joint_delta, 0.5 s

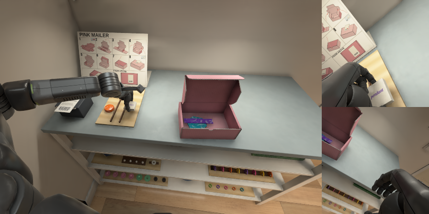R joints 76 94 -66 135 73 -61 37, 368 -327 1051, 8 2 -100, 98 17 8, 44, tips 15 17 124, 21 77 126, 4 76 125, -12 77 122, -27 79 109. L joints 83 71 -95 110 47 -62 71, 484 369 918, 0 0 -100, -95 -31 0, 30, tips 15 -15 124, 14 -76 125, 7 -44 68, -9 -40 60, -21 -39 54. Torso joints 317. Base. Head 23 44. Camera 78 32 1411, 65 28 -71, 39 -92 -1

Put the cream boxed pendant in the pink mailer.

R501500501500501499500501t500500500m500500500r500500500l500500500 L523500491511513486500485t501479496i503521496m500499496r499498497l500499498
